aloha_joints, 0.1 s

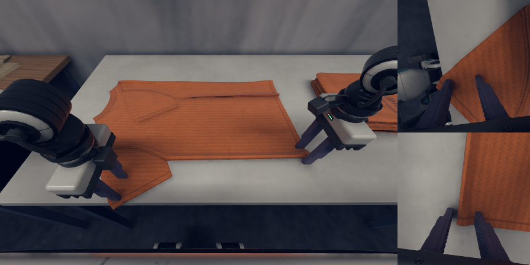R joints 100 70 -101 121 -89 87 -39, 382 -307 14, 1 0 -100, 100 0 1, 40. L joints 105 59 -105 141 -87 82 172, 285 204 14, 0 0 -100, 100 0 0, 44. Torso joints 247. Base. Head 0 52. Camera 144 0 409, 62 0 -78, 0 -100 0
[1.827, 1.024, -1.837, 2.469, -1.522, 1.437, 2.996, 0.34, 1.738, 1.216, -1.759, 2.104, -1.545, 1.512, -0.688, 0.31, 0.247, 0.000, 0.000, 0.000, 0.002, 0.902]

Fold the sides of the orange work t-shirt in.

[1.820, 1.021, -1.841, 2.459, -1.531, 1.433, 2.989, 0.26, 1.734, 1.204, -1.760, 2.084, -1.540, 1.512, -0.696, 0.22, 0.246, 0.000, 0.000, 0.000, 0.000, 0.902]
